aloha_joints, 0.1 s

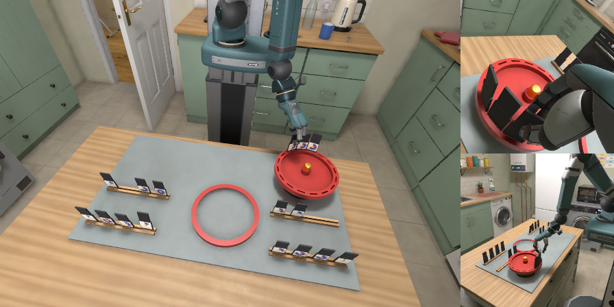R joints -39 34 138 -30 17, 375 291 959, -8 16 -98, 90 44 0, 16, tips 15 31 124, 21 62 125, 4 63 125. Torso joints 764. Base. Camera 1002 129 1479, -69 -7 -72, -15 99 5
[-0.689, 0.594, 2.413, -0.530, 0.289, 0.17, 0.015, 0.031, 0.124, 0.021, 0.062, 0.125, 0.004, 0.063, 0.125, 0.764, 0.000, 0.000, 0.000]

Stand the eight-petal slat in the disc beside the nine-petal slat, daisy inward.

[-0.689, 0.566, 2.421, -0.511, 0.289, 0.17, 0.015, 0.030, 0.124, 0.021, 0.063, 0.125, 0.004, 0.063, 0.125, 0.764, 0.000, 0.000, 0.000]
